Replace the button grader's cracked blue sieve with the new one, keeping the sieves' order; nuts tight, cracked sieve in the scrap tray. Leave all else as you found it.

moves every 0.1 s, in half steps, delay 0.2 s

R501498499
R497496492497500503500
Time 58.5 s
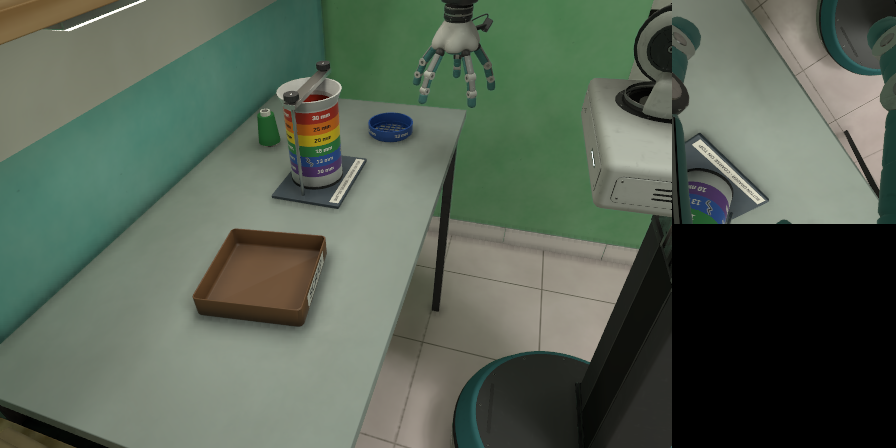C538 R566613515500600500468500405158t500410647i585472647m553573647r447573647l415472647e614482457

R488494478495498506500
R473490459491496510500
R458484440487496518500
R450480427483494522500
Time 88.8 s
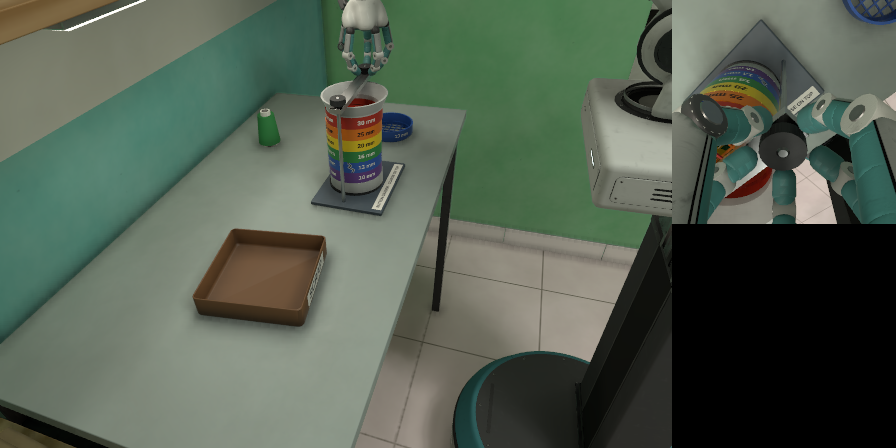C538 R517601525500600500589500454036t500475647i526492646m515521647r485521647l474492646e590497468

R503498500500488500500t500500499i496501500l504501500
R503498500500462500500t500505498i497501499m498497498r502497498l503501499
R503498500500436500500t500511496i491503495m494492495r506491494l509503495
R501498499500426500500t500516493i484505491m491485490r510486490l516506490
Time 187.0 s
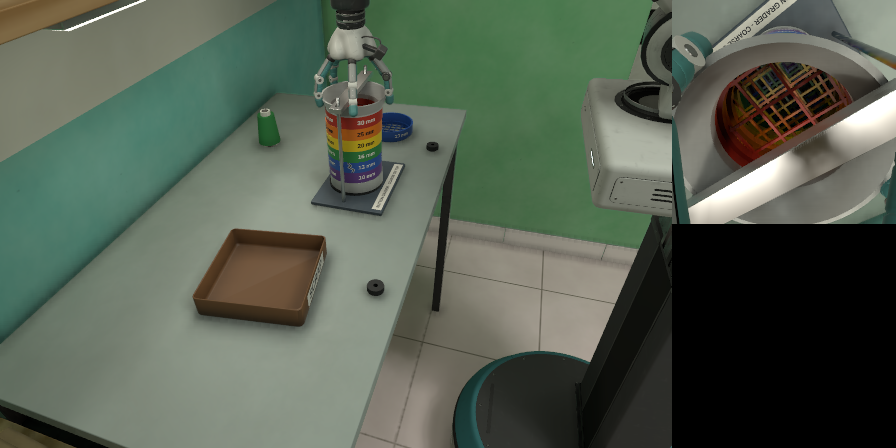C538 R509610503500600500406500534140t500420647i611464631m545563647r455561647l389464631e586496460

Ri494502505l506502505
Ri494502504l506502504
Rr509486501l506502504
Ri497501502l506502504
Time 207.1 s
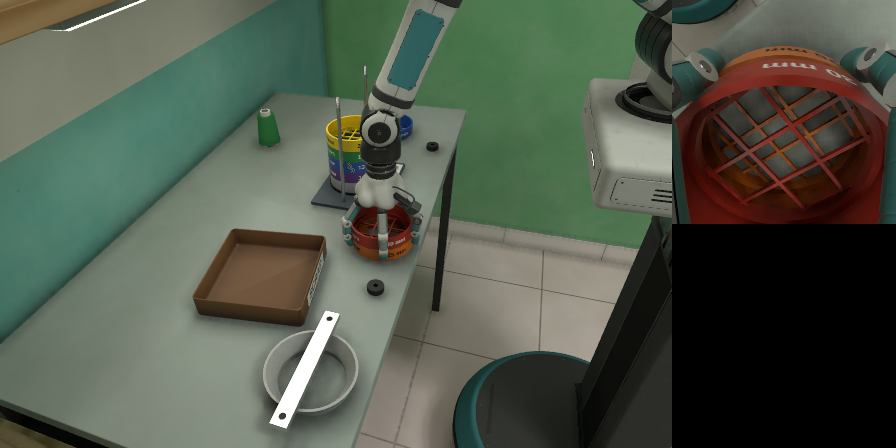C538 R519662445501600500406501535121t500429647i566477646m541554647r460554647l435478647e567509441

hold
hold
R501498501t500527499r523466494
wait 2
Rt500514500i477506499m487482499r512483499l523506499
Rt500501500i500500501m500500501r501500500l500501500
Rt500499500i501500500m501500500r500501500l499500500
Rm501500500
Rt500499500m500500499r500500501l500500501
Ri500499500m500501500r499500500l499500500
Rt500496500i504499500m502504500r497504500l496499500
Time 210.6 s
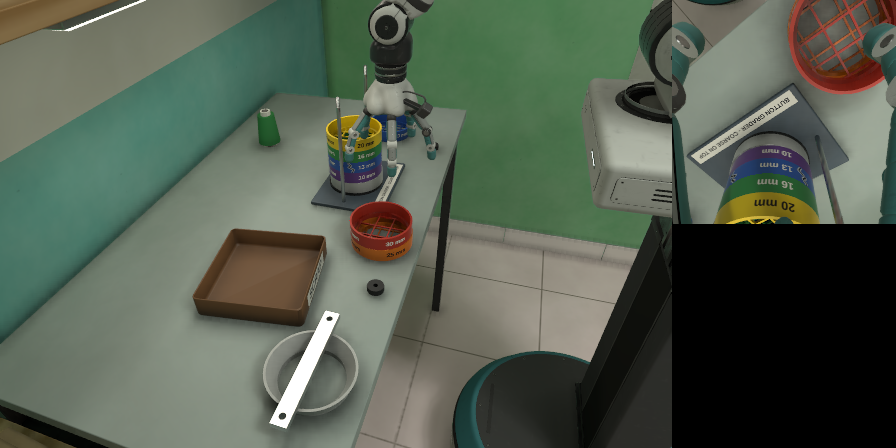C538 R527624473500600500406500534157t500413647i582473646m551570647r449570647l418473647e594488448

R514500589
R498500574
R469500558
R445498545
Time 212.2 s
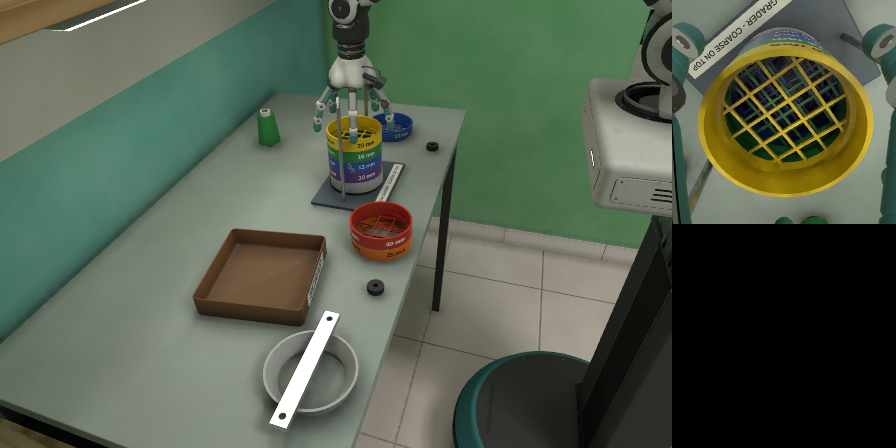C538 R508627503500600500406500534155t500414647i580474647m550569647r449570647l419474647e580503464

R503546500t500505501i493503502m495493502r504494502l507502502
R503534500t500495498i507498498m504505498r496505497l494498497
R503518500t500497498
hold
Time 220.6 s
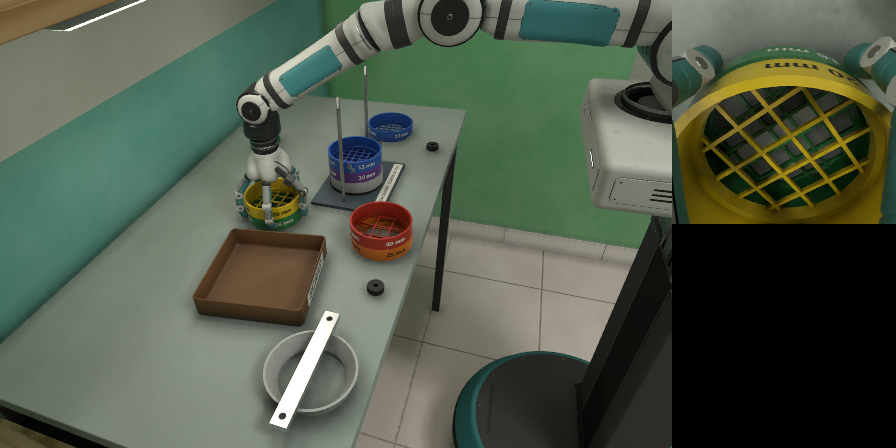C538 R460662475500600500406500534127t500427647i569477646m543557646r458556647l433477647e549554454

Ri507499500r496507500l492498500
Rt500498500i502500500l496499500
hold
hold
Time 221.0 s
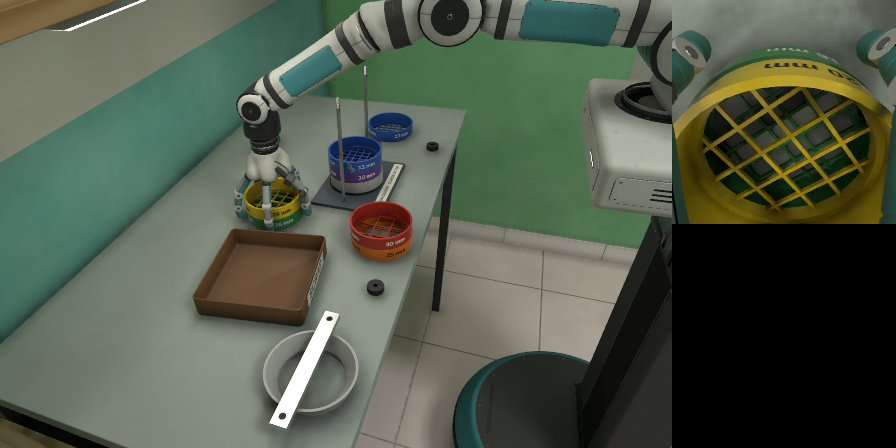C538 R460662475500600500406500534147t500417647i579474646m548566647r452565647l423474647e549554454

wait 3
R504486501t500499500i501500500m501501500r499501500l499500500
R506470503
R504448501
R506434500
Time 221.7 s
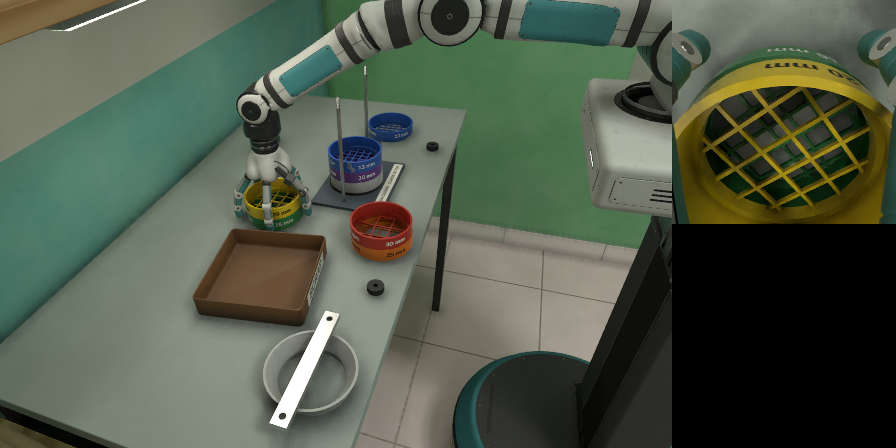C538 R460661475500600500406500534149t500417646i579474647m549567646r451567647l421474647e550553454

R511438494
R522452488
R539468476
R554478462
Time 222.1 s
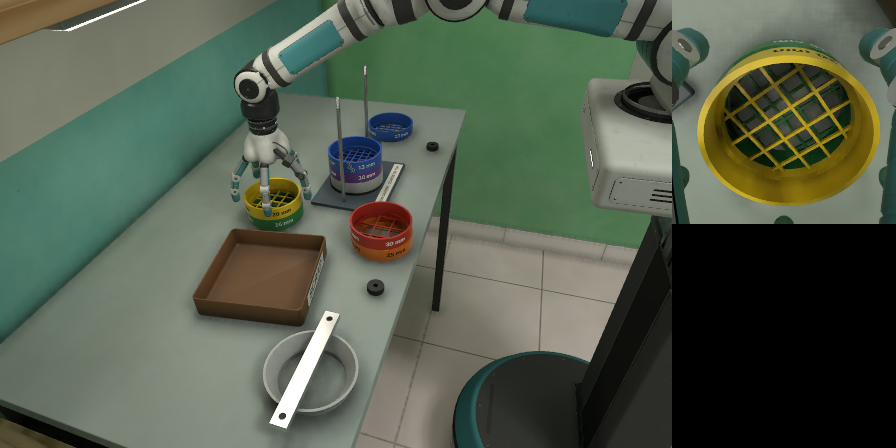C538 R462648474499600500406499534151t500417646i579474646m549568646r450568647l420474647e552540453

R570484450
R581486444
R587488441
R588488445
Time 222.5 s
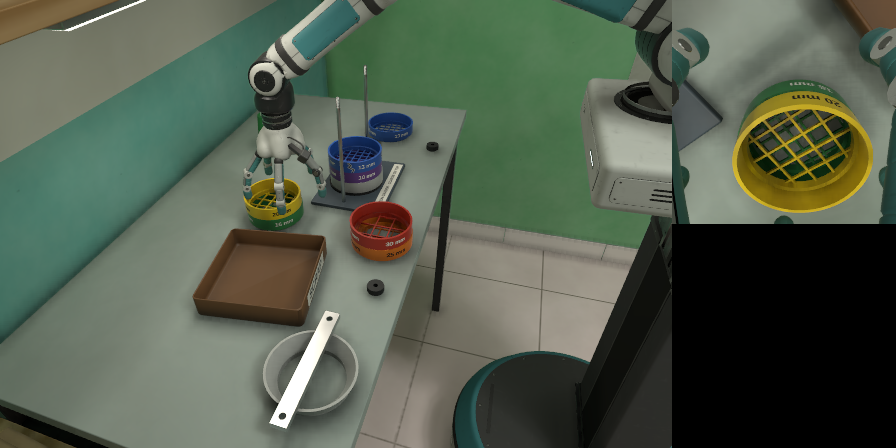C538 R471644467499600500406499534151t500417646i579474646m549568646r450568647l420474647e557527449

R592488459
R597488475
R603488488
R605488498
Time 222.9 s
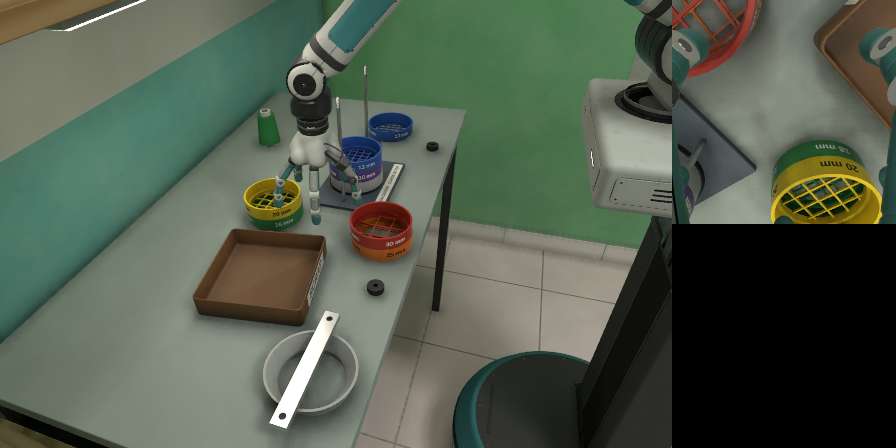C538 R493642454499600501406499534151t500417646i579474646m549568646r450568647l420474647e569507443

R599488507
R593488514
R575488528
R557490541
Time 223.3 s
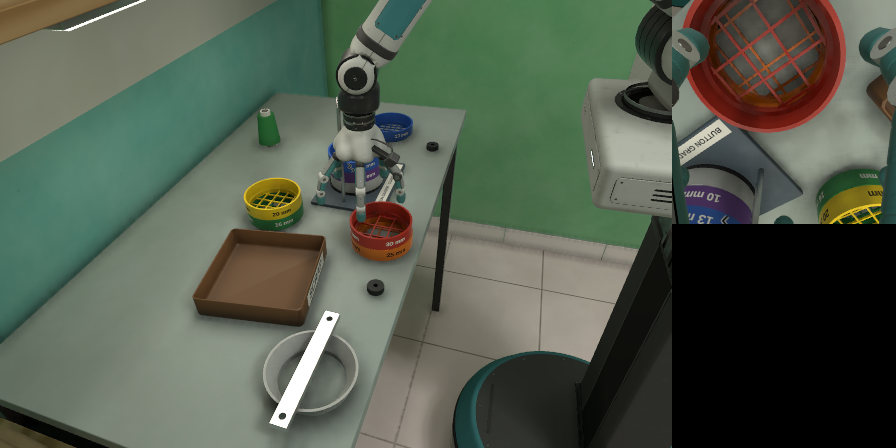C538 R512640453499600500406499534151t500417646i579474646m549568646r450568647l420474647e577499443

R541492562
R535492581
R535494592
R535498595
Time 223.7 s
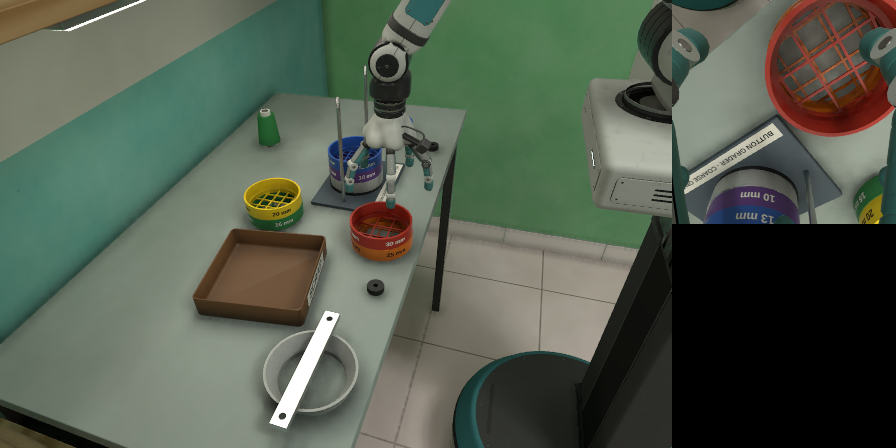C538 R525638462499600500406499534151t500417646i579474646m549568646r450568647l420474647e585493446

R528498591
R519498583
R499500567
R474500555
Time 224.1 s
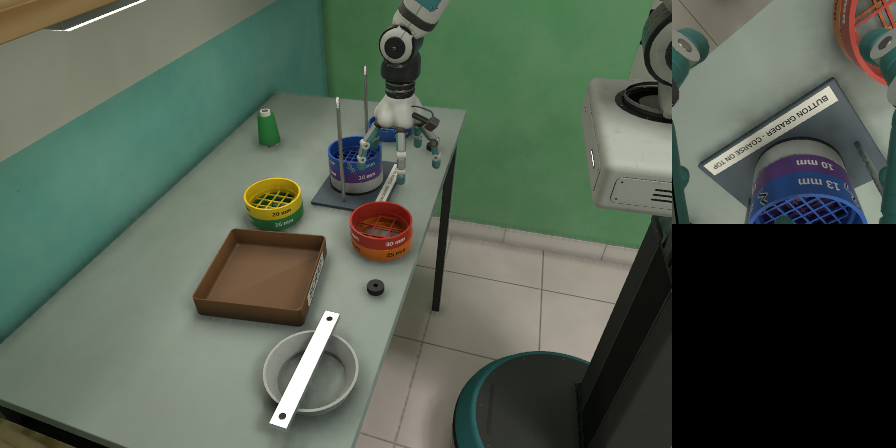C538 R532637482499600500406500534151t500417646i579474646m549568646r450568647l420474647e588493455

R445498548
R425498543
R420500537
R426500533
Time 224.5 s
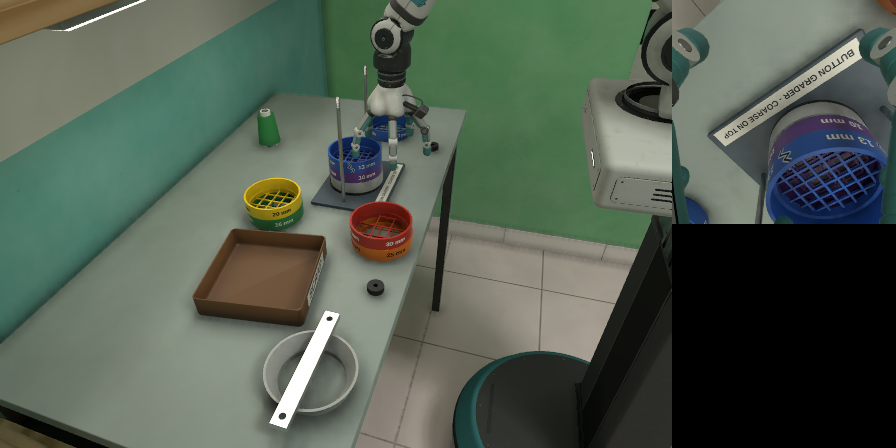C538 R527637495500600500406500534151t500417646i579474646m549568646r450568647l420474647e585498462

R444498525
R464496516
R485496508
hold
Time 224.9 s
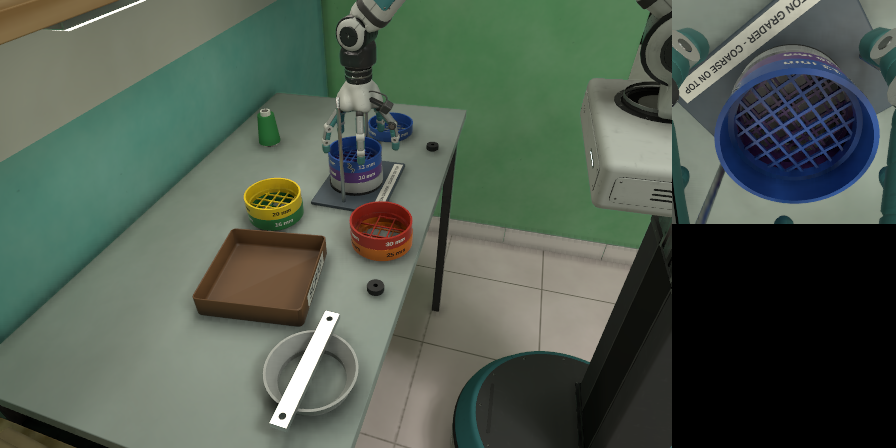C538 R511638503500600500406500534151t500417646i579474646m549568646r450568647l420474647e577507466

hold
R500514500t500501500i499500500m499499500
R497530500t500506501i493502502m495494502r504494502l507502502
R499534501t500502500i498501500m499499500r501499500l501501500
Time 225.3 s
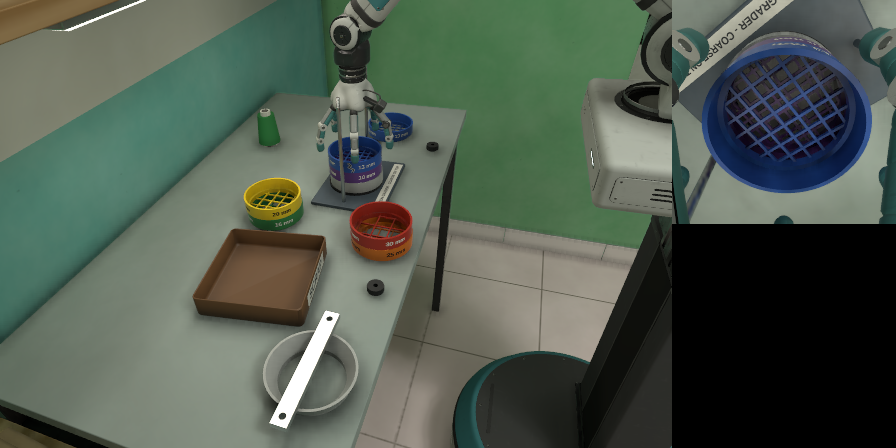C538 R508638504500600500406500534151t500417646i579474646m549568646r450568647l420474647e575508466

R501528501t500502501i496501501m498497501r502497501l503501501
R503516500t500507502i489504502m493491502r506491502l510504502
Rt500499500i499500500m499499500r501500500l501500500
Rt500497499i505499499m502503499r498503499l497499499
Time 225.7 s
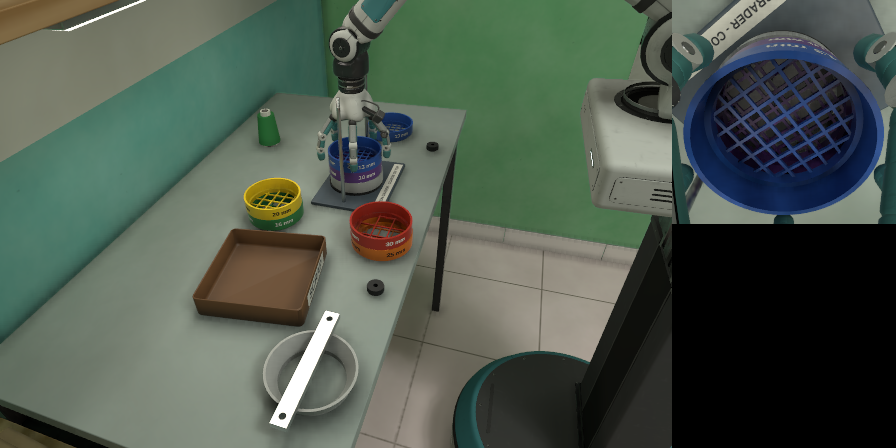C538 R508644504500600500406500534145t500420647i576475647m547565647r452565648l423475647e573512467

R503498500l494498498
Rt500501500i501500499m501501499r499502499l498499499
Rt500505499i495501499m498496499r502497499l503501499
Rt500509499i491502499m495493499r504494499l507502499
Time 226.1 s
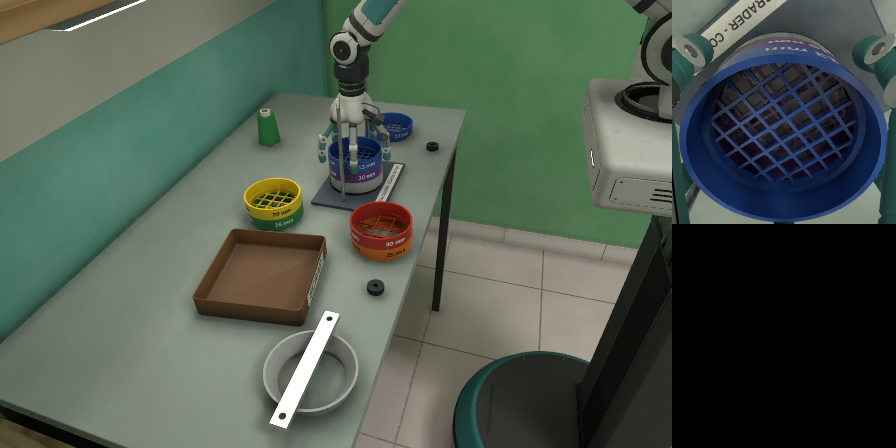C538 R508645504500600500406500534145t500419647i577475647m547565647r453565647l424475647e573512467

Rt500510500i490503500m494492500r505492500l509503500
Rt500509500i495502500m497496500r506492500l510503500
Ri495502500m497496500r503496500l505502500
Rt500497500i495501500m497496500
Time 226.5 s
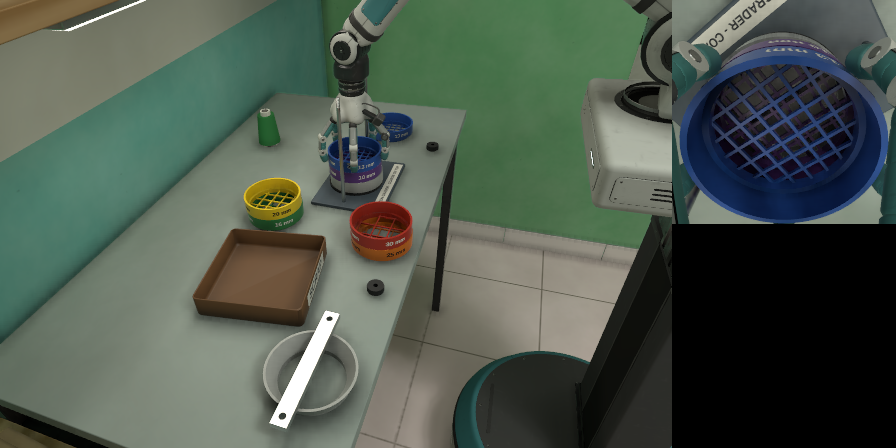C538 R508645504500600500406500534129t500428646i568478646m542558646r457560647l430477646e573512467

Rt500504502i484505501m490486501r508488501l514504501
Rt500513501i475508499m484478499r515479500l525508500
Rt500517501i472510498m483477499r517478499l528509499
R503496500l528510499
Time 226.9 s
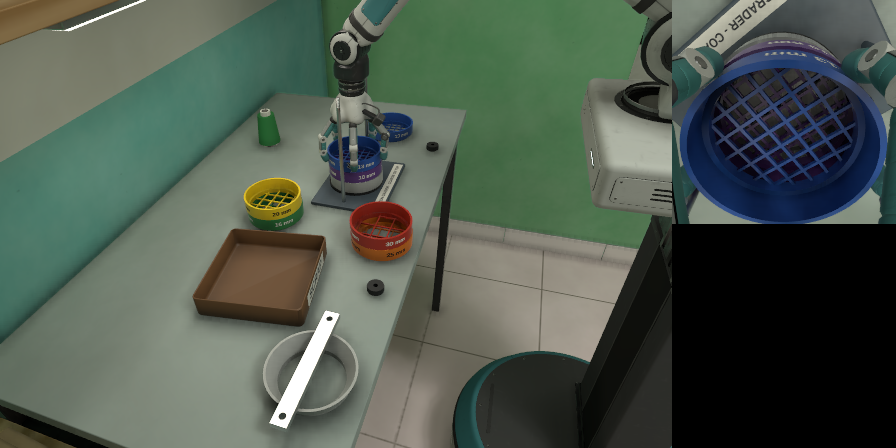C538 R508645504500600500406500534124t500429647i565478647m540555647r458556647l433478646e573512467

R503486500
R503472500
R503468500r516479499l528509499
R504472498
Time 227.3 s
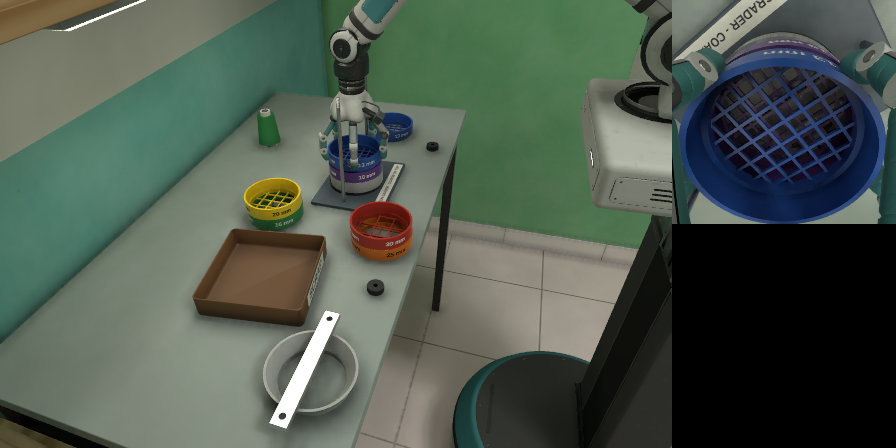C538 R508642504500600500406500534123t500429647i565478647m540555647r459556647l433478647e574510467

R517482494
R533494487
R551500479
R563500473
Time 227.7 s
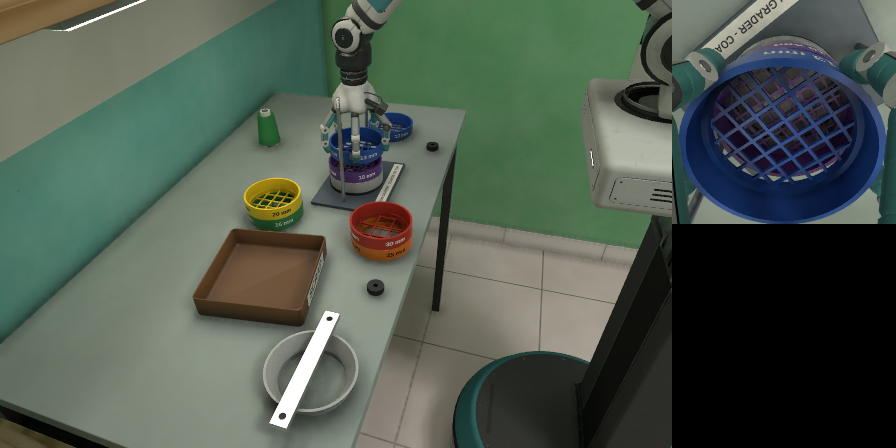C538 R510639502500600500406500534123t500429647i565478647m540555647r459556647l433478647e576508466

R568500470
R571500470
R567502472
R561502472
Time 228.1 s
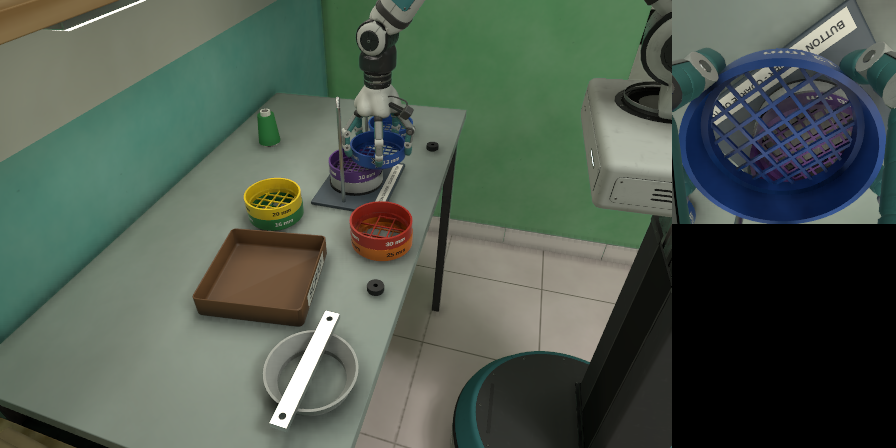C538 R525639496499600500406499534123t500429647i565478647m540555647r459556647l433478647e584499462

R544502470
R524500465
R499500453i473509498m484478498r515478499l528508499
R485502440499500499500
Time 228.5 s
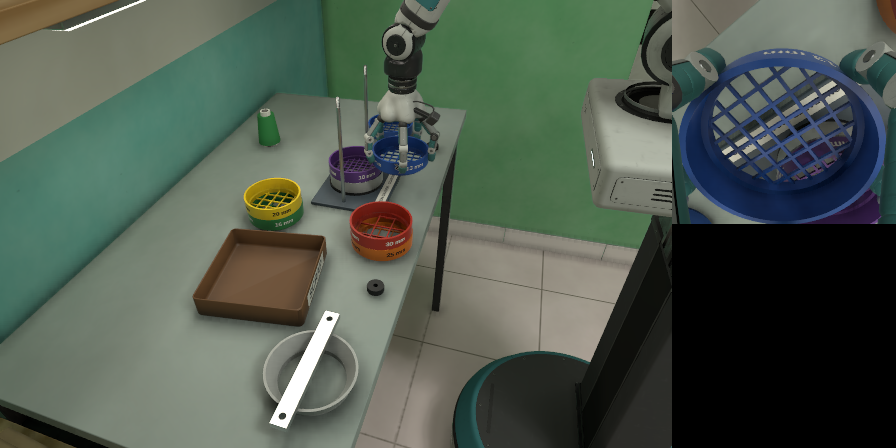C538 R534640489499600500406499535123t500429647i565478647m540555647r459556647l433478647e588495459

R477502433
R479502432
R479500432
R479500432
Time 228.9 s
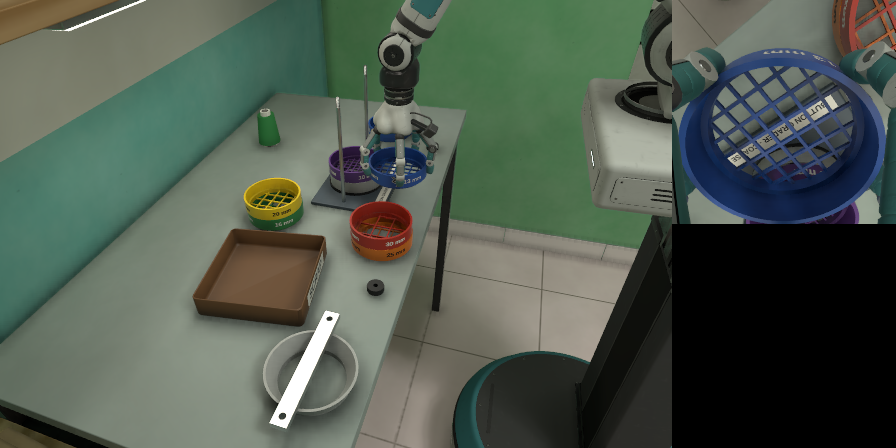C538 R530641475500600500406500535122t500429647i565478647m540555647r459555647l433477647e585495453

R479502432
R477502433
R475500439
R469500445
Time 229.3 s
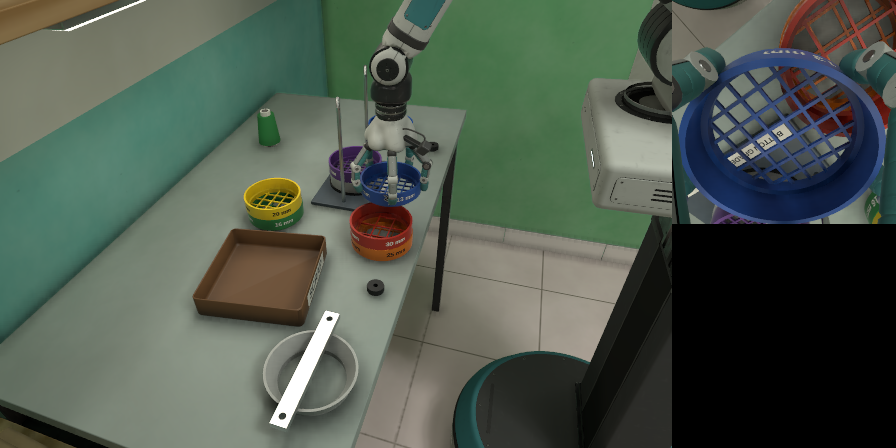C538 R524641459500600500406500535122t500429647i565478647m540555647r459555647l433477647e582495446

R457500455
R445500463t500516500i472508498m485477499l529508499
R439502466
R439502466
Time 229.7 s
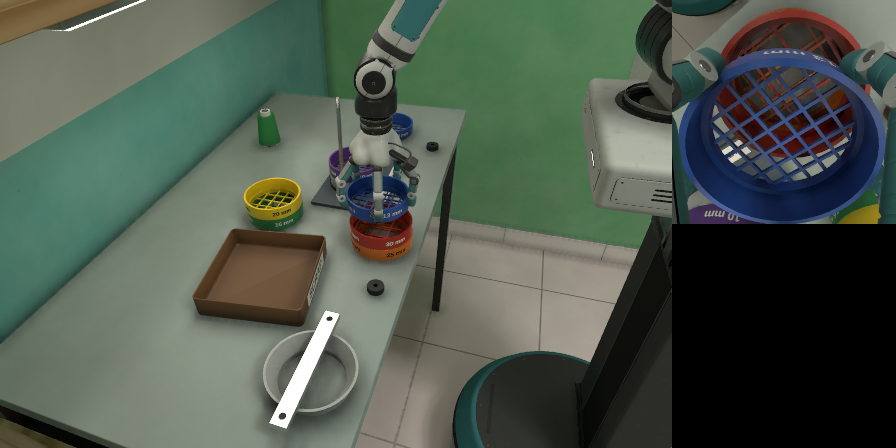C538 R516642450500600500406500535122t500429647i565478647m540555647r459555647l433477647e578497442

R439500466
R439500466
R439500466
R439500466
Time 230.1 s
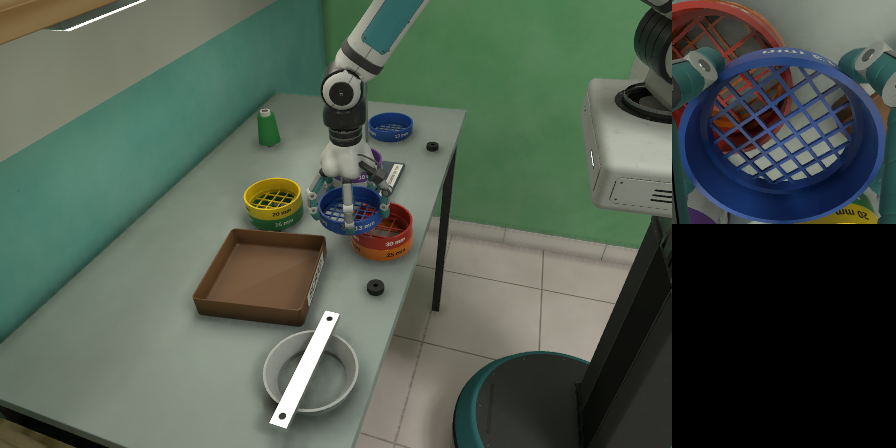C538 R500642441500600500406500535122t500429647i565477647m540554647r459555647l433477647e570505437

R439502466
R439502466
R439502466
R440502464
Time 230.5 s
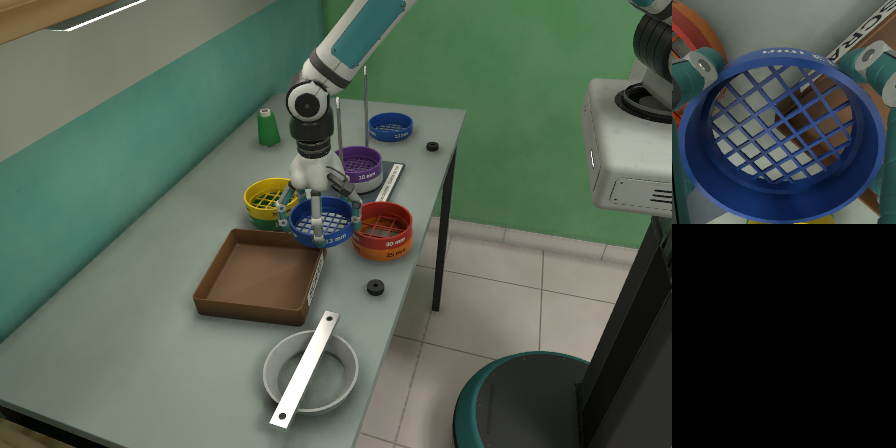C538 R488643434501600500406500535122t500429647i565477647m540554647r459555647l433477647e565511434

R440504464m485479498l529507499
R439504466
R439506466
R442504466
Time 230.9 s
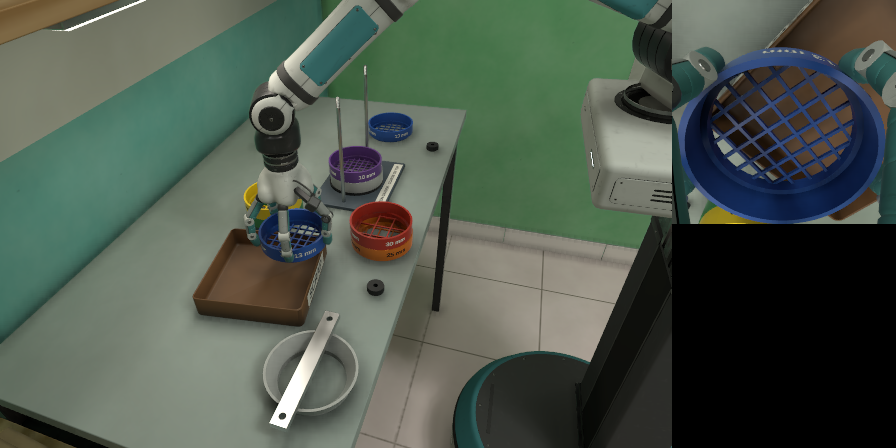C538 R474644426501600500406501535122t500429647i565477647m540554647r459555647l433477647e558521430

R454502474
R468502484
R486510492
R499522499
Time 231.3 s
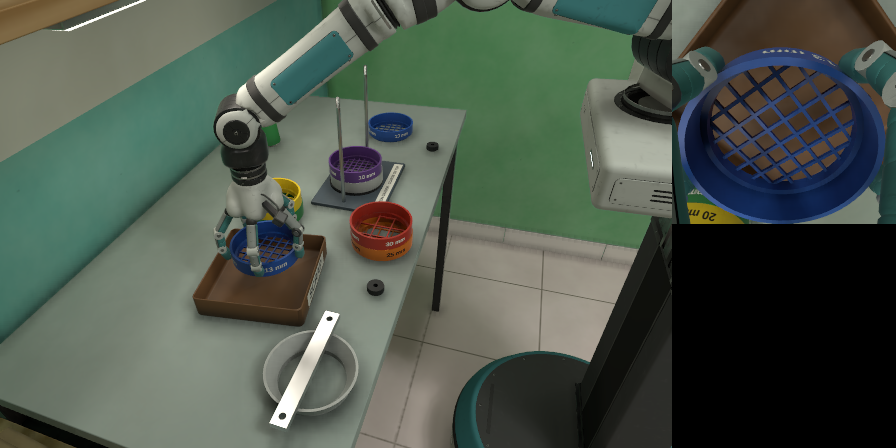C538 R462646420501600500406501535122t500429647i565477647m540554647r459555647l433477647e552534427

R503536500
R504546501
R501546501
R503538503
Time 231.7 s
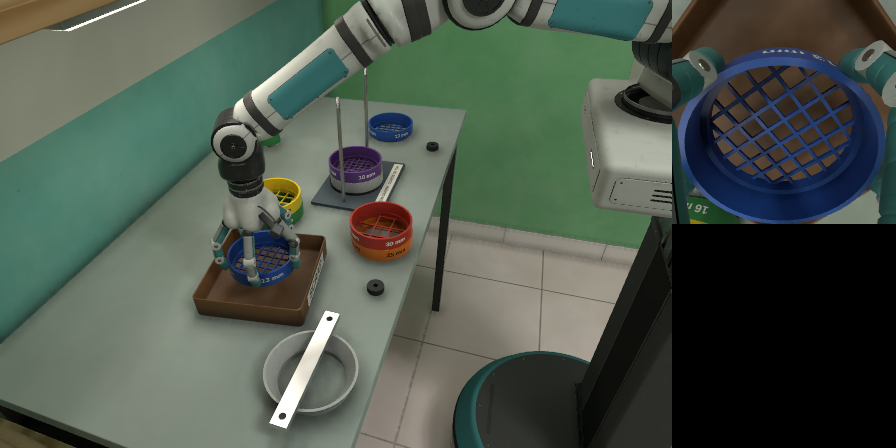C538 R460652419500600500406500535122t500429647i565477647m540554647r459555647l433477647e550540426

R503526503
R504514501
R504508501
R503504500
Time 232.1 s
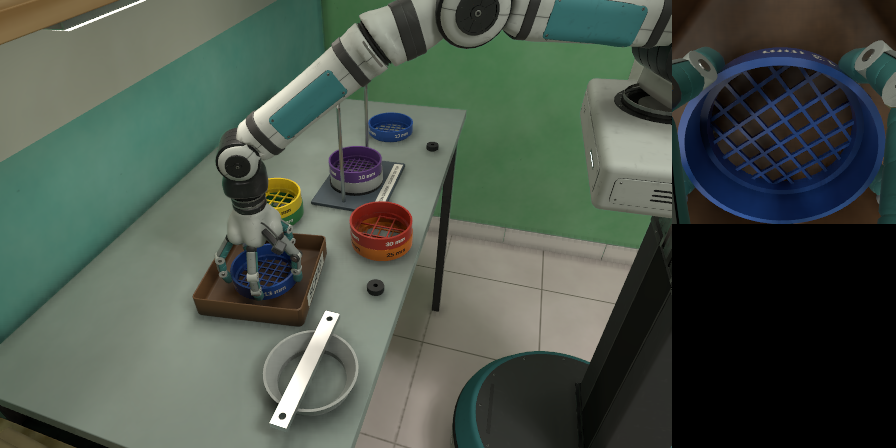C538 R460660419500600500406500535122t500429647i565477647m540554647r459555647l433477647e549546426

hold
Rm486478498r514479499l530507498
hold
hold
Rt500508500i486504500m493489500r507489500l515503500
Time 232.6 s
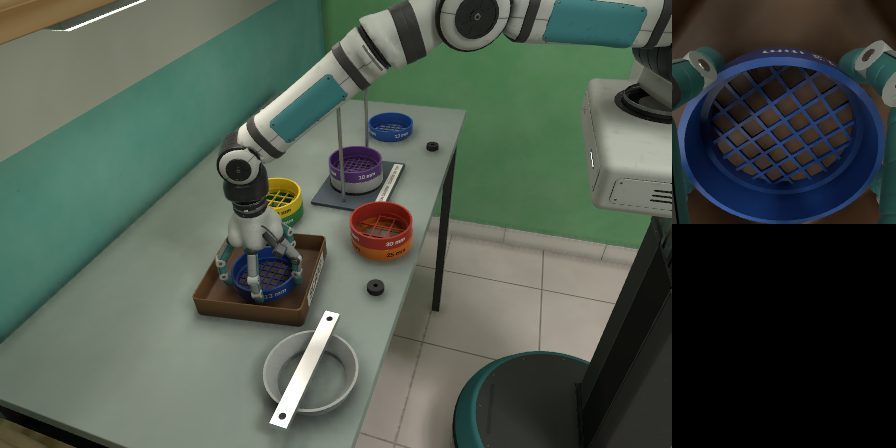C538 R460661419500600500406500535123t500428647i565477647m540554647r458555647l433476646e548547426

Rt500501500i500500501m500500501r501500500l500501500
Rt500499500i501500500m500501500r500501500l499500500
Rm500501500r500501500
Ri500500499m500501500
Rt500499500i501500500r499501500l499500500
Rt500496500i505499500m503504500r497504500l496498500
Rt500494500i508498500m505507500r495507500l492498500
R503498503t500496500i506499500r497506500l494499500
Ri503500500l498501500
hold
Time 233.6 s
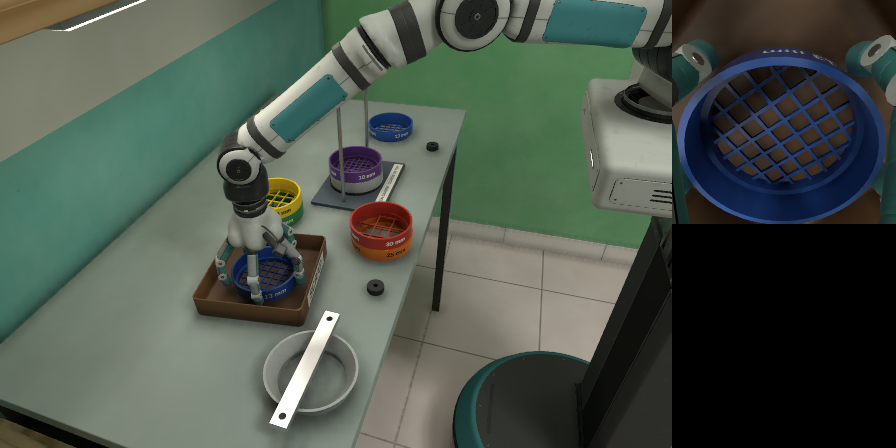C538 R460661419500600500406500535135t500423647i571476647m544560647r455560647l427475647e548547426

hold
Rt500501500
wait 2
R503482500
R504464501
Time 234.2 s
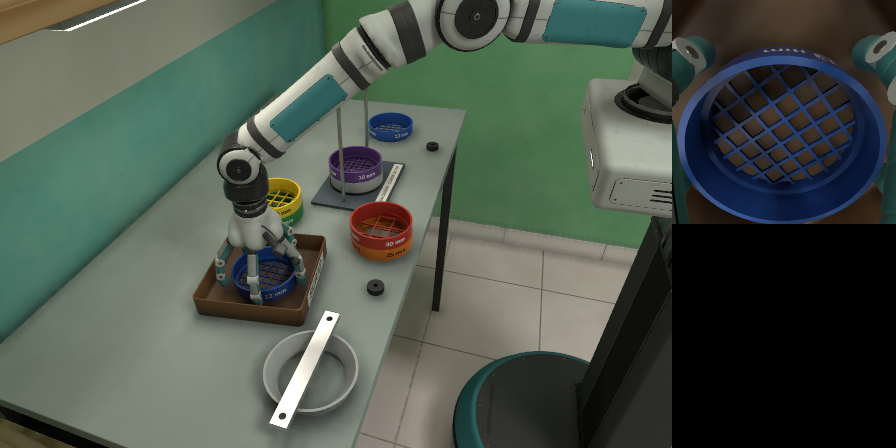C538 R460661419500600500406500535141t500422647i574475646m546563647r454563647l425476647e548547426

R507452504
R513450509
R526462519
R542474528
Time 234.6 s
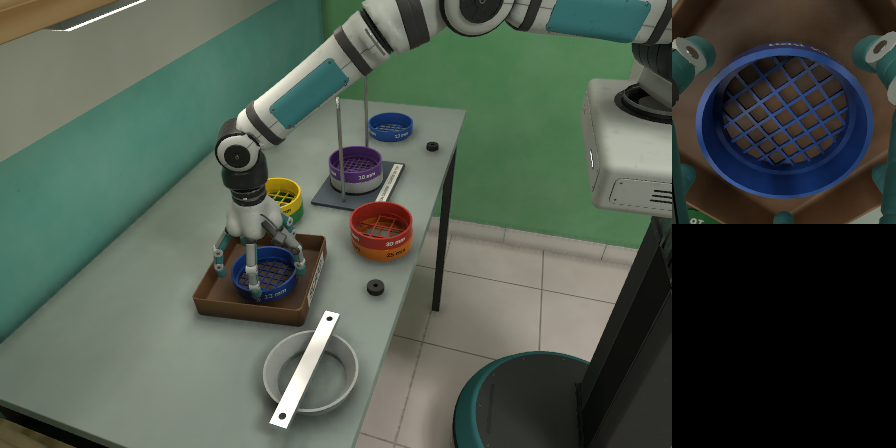C538 R461653420500600500406500535141t500422647i574475646m546563647r454563647l425476647e550539427

R563484541
R576488553
R585490559
R586490560
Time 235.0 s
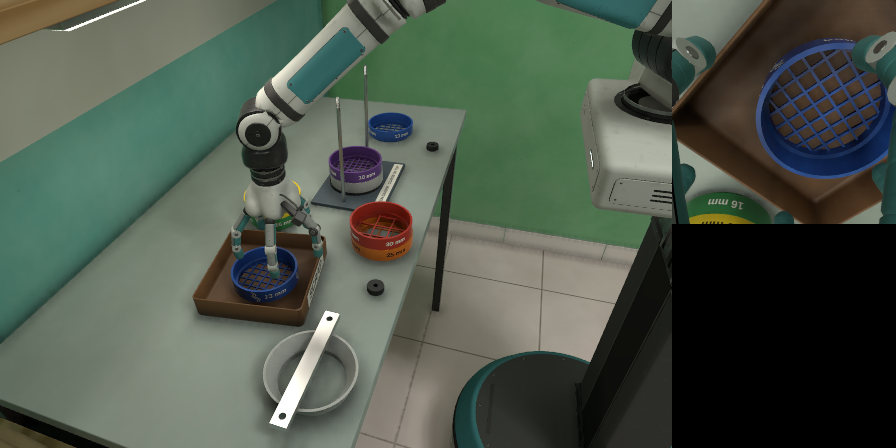C538 R471649427500600500406500535141t500422647i574475646m546563647r454563647l425476647e554529429

R587490559
R587490559
R586490560
R586492560
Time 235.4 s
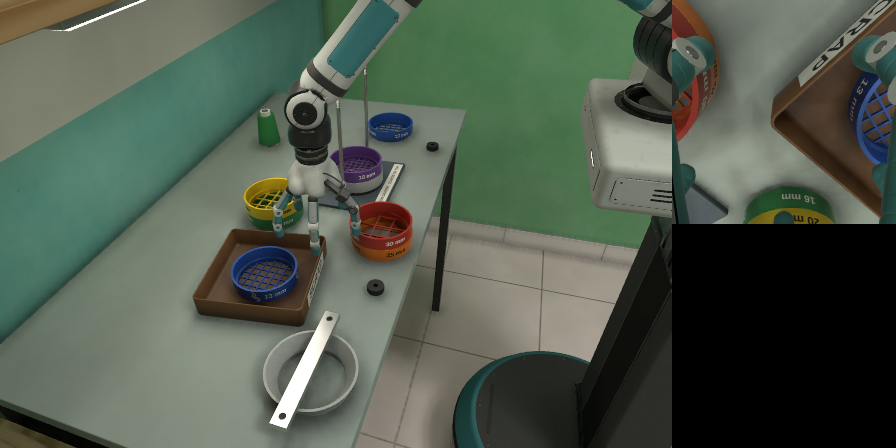C538 R492647441499600500406500535141t500422647i574475646m546563647r454563647l425476647e564512437

R585492559
R585490559
R583490560
R578492558
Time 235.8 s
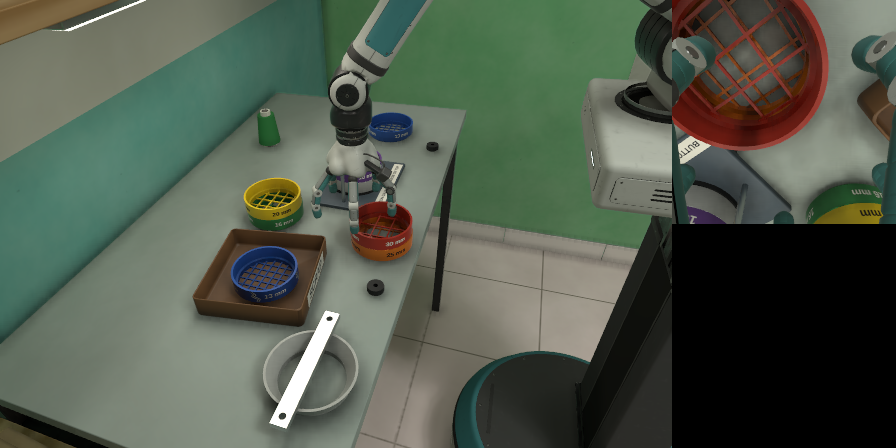C538 R508646452499600499406500535141t500422647i574475646m546563647r454563647l425476647e571505442

R559492554
R541494553
R530496565
R530496579
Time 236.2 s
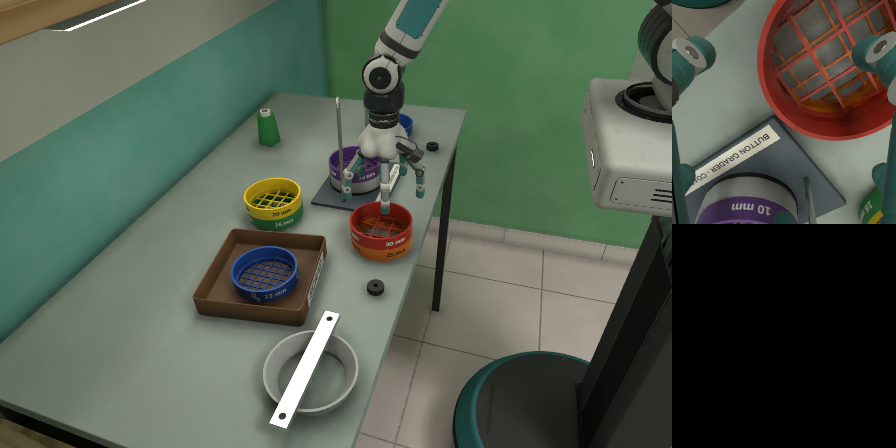C538 R523644464500600499406500535141t500422647i574475646m546563647r454563647l425476647e579498448

R534498591
R535498595
R535498598
R535498598
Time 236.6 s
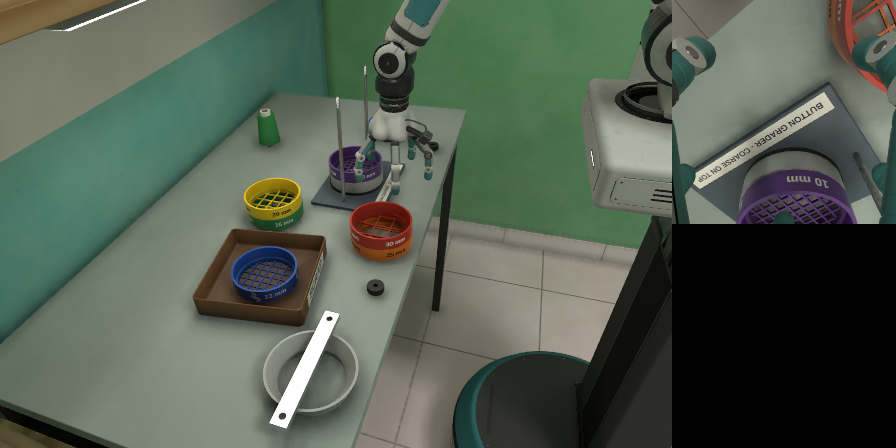C538 R530644481500600499406500534141t500422647i574475646m546563647r454563647l425476647e582498456

R537500596
R537500596
R537498596
R537498596
